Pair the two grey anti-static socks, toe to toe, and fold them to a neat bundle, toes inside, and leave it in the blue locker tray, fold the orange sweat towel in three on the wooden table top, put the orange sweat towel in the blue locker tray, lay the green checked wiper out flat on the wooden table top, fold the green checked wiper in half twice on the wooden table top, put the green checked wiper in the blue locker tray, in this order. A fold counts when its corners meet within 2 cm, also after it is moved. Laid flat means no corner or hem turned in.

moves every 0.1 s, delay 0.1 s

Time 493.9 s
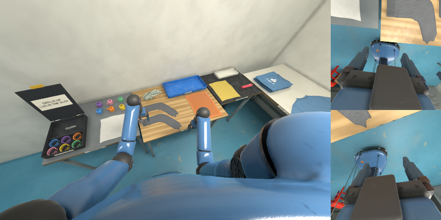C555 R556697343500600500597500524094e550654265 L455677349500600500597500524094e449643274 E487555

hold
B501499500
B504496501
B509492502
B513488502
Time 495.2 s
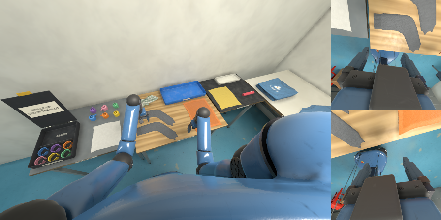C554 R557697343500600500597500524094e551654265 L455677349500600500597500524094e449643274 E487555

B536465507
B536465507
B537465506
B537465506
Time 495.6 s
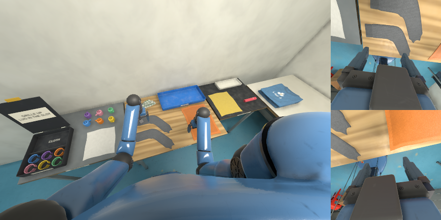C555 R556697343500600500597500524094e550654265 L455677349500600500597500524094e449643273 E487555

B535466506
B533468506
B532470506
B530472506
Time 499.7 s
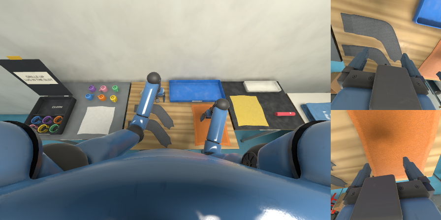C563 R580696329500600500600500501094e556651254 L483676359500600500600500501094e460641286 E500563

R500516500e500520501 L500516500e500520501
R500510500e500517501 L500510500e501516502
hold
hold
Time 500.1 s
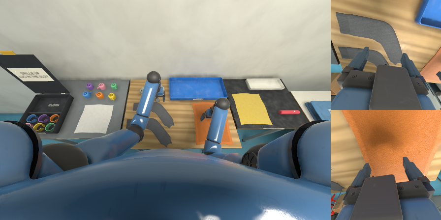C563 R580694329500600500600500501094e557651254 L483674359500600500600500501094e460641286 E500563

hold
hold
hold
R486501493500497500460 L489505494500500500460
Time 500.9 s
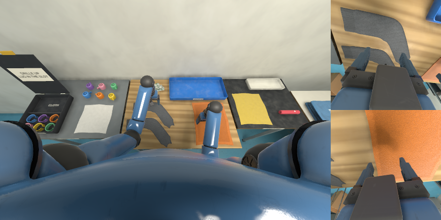C563 R567695323500600500599500512068e554652247 L473679353501600500600499502078e455644280 E500563

R450504476500488501500 L463516480500499499460
R450504477500489501500 L463516480500498499473
R450504478500489501500 L462516479
R450503477500488501500 L462516479500499500500
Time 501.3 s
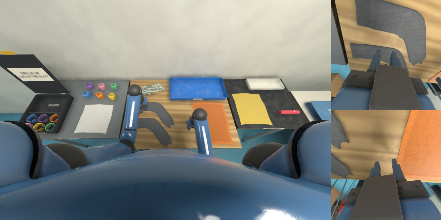C563 R545697313501600500596499529036e556651235 L456686344503600500600497505030e449649268 E500563

R449503476499488501500 L462517479500499499500
R449504477500488501500 L462516479500498499500
R449504478500489501500 L462516479
R450504478499489501500 L463516480500499500500
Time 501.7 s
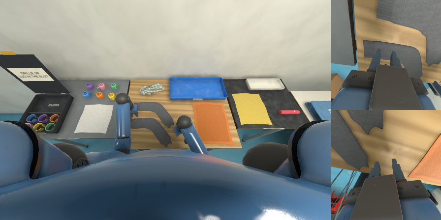C563 R520699301501600501588499548036e563650234 L437694333505600501600495507030e445651255 E500563

R452503478499489501500 L465515481500499499500
R460502482500491501500 L471512484
R471502487500493500500 L478509488500499500500
R484501493 L488505493
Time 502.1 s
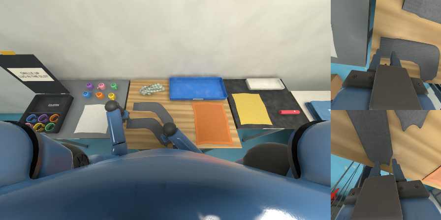C563 R503700293501600501580499560036e563651241 L424700326507600501599493508030e445651250 E500563

R495500498499499501500
hold
R500500500
R500502500 L501501500
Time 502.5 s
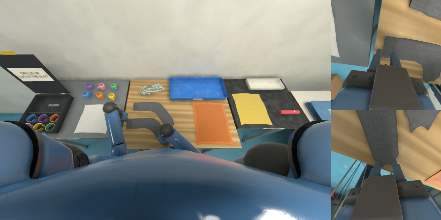C563 R501700292500600500580500560036e562651241 L423700325506600501599494508030e445651250 E500563

R500509500 L502509500
R499517501 L503518500
R499521501 L503520500
R500520501 L502520500
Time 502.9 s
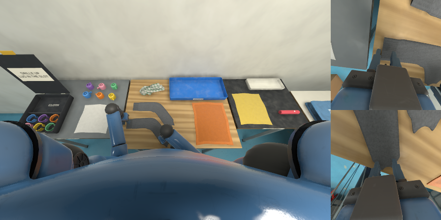C563 R501706293500600500580500560036e562651241 L425706325506600501599494508030e446652249 E500563

R500518500 L501518500
R500515500 L500515500
R500510499 L500509500
hold
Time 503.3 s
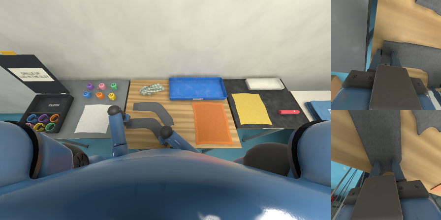C563 R500711294499600501580500560036e561651242 L424711326505600501599494508030e445652250 E500563

L500510500
hold
L500509500
R501507500 L500506500
R501503500499500499490 L500502500500501499470
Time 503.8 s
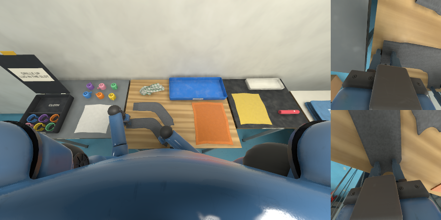C563 R501710294500600501580500560036e561651242 L424710326505600501600495508030e445652250 E500563

R501503499499500499490
R500503499499500500490
hold
R500503500500500500500
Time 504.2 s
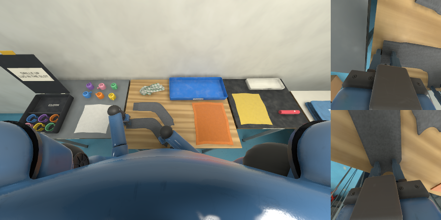C563 R501710293500600500580500560026e562651241 L425710326506600501600494507014e445652249 E500563

R501503500500500500490
R501503500500500500490
R501503500499500499490 L500502500
hold
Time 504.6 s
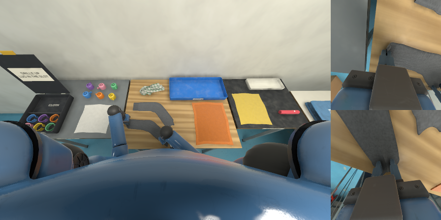C563 R501710293500600500580500560016e562651241 L425710326506600501600494508003e446652249 E500563

R500503500500500500492
R500503500500500500492
R501503499500500500495
hold
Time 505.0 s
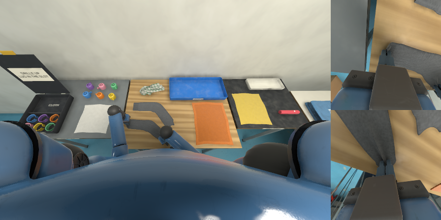C563 R501710293500600501580500560004e562651241 L425710326506600501600494508003e446652249 E500563

hold
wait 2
R504490506 L503490507500500501500
R507476514 L506476515499500502500
R508464521 L509464523499500503500
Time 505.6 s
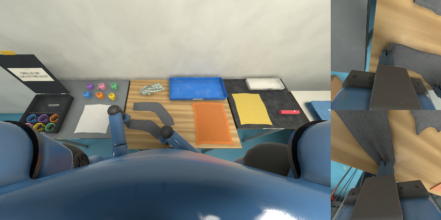C563 R502707295500600500580500560003e561651241 L426707327505600501600495508003e445651251 E500563

R510459526500501499500 L511459527500500504500
R513461531502501499500 L514460532
R515465535505501500500 L516465537501501502500
R516470539507501500500 L517471541502501501500
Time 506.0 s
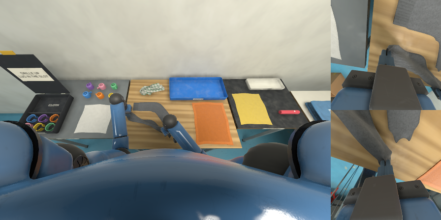C563 R507690307500600502580499559003e555652246 L431690340500600501600499507003e444650265 E500563

R516475542508500499500 L518474544503501500500
R516477543509500499500 L518476546503501500500
R516478543509501500500 L518478546503501500500
R516482542506501500500 L517483544
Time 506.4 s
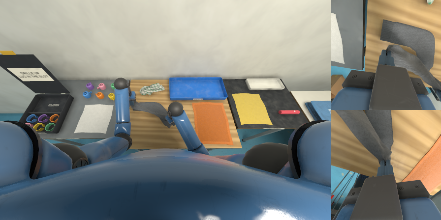C563 R514679325500599514581492558003e551651254 L439679360500600504600500506003e444644284 E500563

R515489540503501499500 L516489543
R513496538500501500500 L515496542499501500500
R511501537497501500500 L514501541498501500500
R511504537496501500500 L514503541498501500500
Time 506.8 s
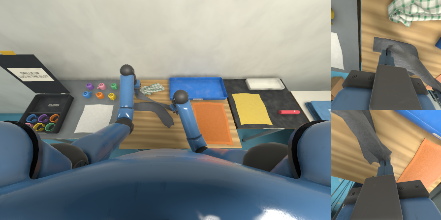C563 R520675341500598517582490557003e548650264 L445675377500600504600500505003e446636297 E500563

R509506533495501500500 L511505536498501499500
R500513510494501500500 L501513513498501496500
R490520486494501500500 L491521488499501492500
R484523471495500500500 L484524472501501490500
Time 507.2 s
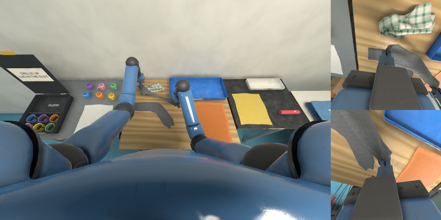C563 R521680351500600507583496556003e545647273 L448680388504600499600496503003e445627307 E500563

R482524466496500500500 L482524467501500489500
R484525467497500500500 L483526468500500489500
R486527472498500500500 L485528471500500489500
R488528476498500500500 L487528475500500490500
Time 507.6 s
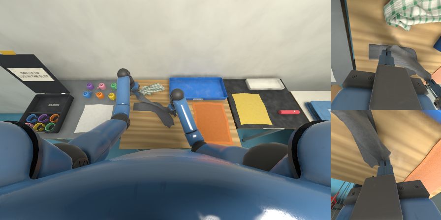C563 R515691339500600502583498556003e547650265 L441691376520598501598480503003e439637295 E500563

R489527478498500501500 L489526479500500491500
R491526483 L492522483500500494500
R494524488 L494519488
R496523492500500500500 L496518492
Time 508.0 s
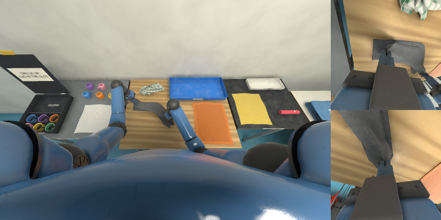C563 R510703330500600500583500556003e548651259 L437702367531595501595469503003e437641288 E500563

R497521494 L497516494
R499512497 L498509497
R500503499500500500535 L499503499500500500523
R500501499
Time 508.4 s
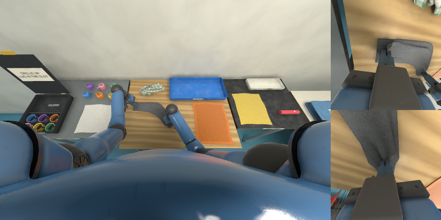C563 R509710328500600500583500556003e548651258 L436707365531595501595469503003e436641287 E500563

hold
hold
hold
hold
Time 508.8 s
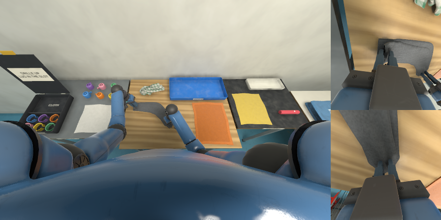C563 R509710328500600500583500556031e548651258 L436707365531595501595469503026e436641287 E500563

hold
hold
R500499500 L499498500
R500488500 L493489500
R500478500500501500504 L487480500500500501508
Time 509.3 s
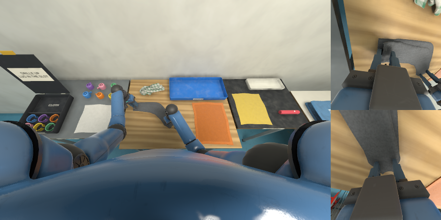C563 R509709328500600500583500556038e548651258 L435707365531595501595469503026e436641287 E500563

R500478501500508500500 L489480500
R499484502500517500500 L494486499500500502500
R499490502500526500500 L498493499500500504500
R499495502500531500500 L501497500500500504500
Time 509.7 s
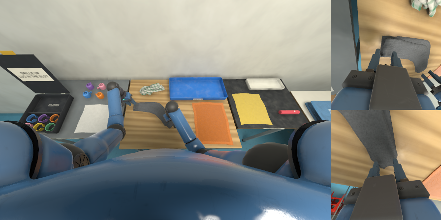C563 R509701328500600500592500540042e548651259 L431699365529596501596471503034e436641287 E500563

R499497502500533500500 L502498501500500504500
R499497502500534500500 L501499500499500504500
R498497502500534500500 L502499499499500504500
R498498502500534500500 L502499500500500505500
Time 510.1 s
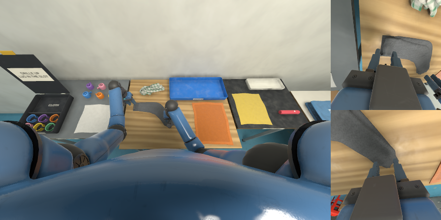C563 R509699329500600500600500497042e547650260 L431698365523597501597477503034e437641287 E500563

R499498501500534500500 L503499500500500505500
R499498501500533500500 L503499500500500504500
R499498502500533500500 L503499500500500504500
R499498502500531500500 L502499500500500504500
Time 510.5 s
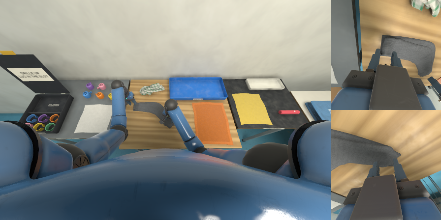C563 R508698330500600500582500443042e547650261 L433698365516599500599484503034e439642286 E500563

R499498502500526500500 L501499500500500503500
R499499501500519500500 L501500500500500502500
R499499501500510500500 L501500500
hold
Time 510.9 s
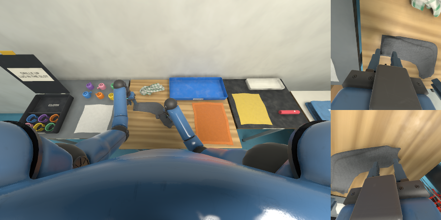C563 R507698330501600500557499418042e546650262 L433698365512599500599488503034e440642286 E500563

hold
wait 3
L500499499
hold
hold
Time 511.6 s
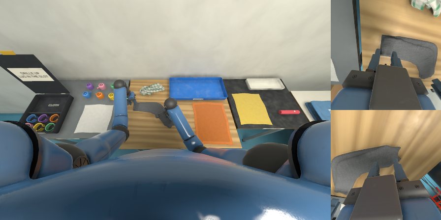C563 R507698331500600500556500417042e546650262 L433698365512599500599488503034e440642286 E500563

hold
R500509499 L501509500500500501506
R500518499 L501518500
R500521500 L501521500500500501500
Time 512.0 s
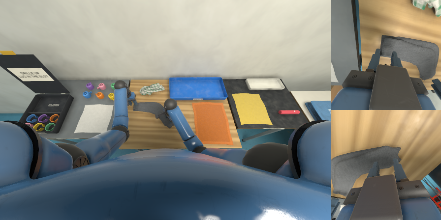C563 R507702330501600500556499417042e546650261 L434702365511599500599489503036e440642286 E500563

R500520500 L501520500
R500518500 L501518500
R500514500500500501460 L501515500500500500460
R499508502500500501460 L504509500
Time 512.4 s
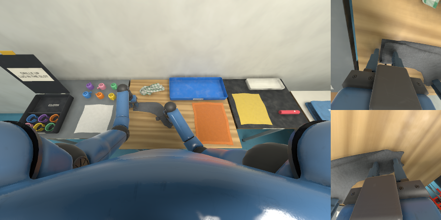C563 R507710331500600500556500417042e547650261 L434710365510599500599490503040e440642286 E500563

R498503503500500500490 L507502500
R497503505500500500490 L509502500
R497503505500500500490 L509502501
R498503504500500500494 L508501501
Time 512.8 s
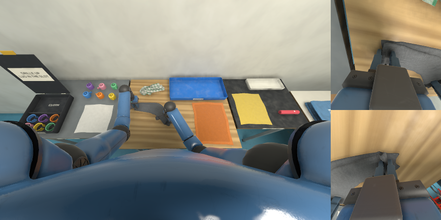C563 R506710333500600500556500417009e546650263 L437710365510599500599490503019e441642287 E500563

R498502503500500499492 L506502500
R499502502500500499490 L504502499
R500503501499500500493
hold
